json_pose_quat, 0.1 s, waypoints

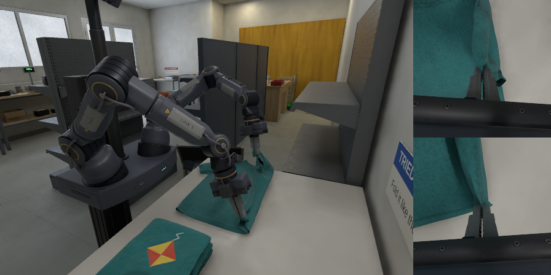R 593 -95 860, 36 0 -93, 93 0 36, 3. L 546 234 927, 23 -18 -96, 92 -28 28, 3. Base. Camera 770 -631 1302, -44 83 -33, 89 46 -3
{"right": {"position": [0.593, -0.095, 0.860], "rotation": [0.131, 0.694, 0.696, 0.131], "gripper": 0.003}, "left": {"position": [0.546, 0.234, 0.927], "rotation": [0.142, 0.798, 0.584, 0.041], "gripper": 0.003}, "base": [0.000, 0.000, 0.000]}

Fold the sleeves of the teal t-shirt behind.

{"right": {"position": [0.585, -0.096, 0.855], "rotation": [0.133, 0.693, 0.696, 0.133], "gripper": 0.000}, "left": {"position": [0.527, 0.234, 0.915], "rotation": [0.154, 0.827, 0.540, 0.045], "gripper": 0.000}, "base": [0.001, 0.001, 0.001]}
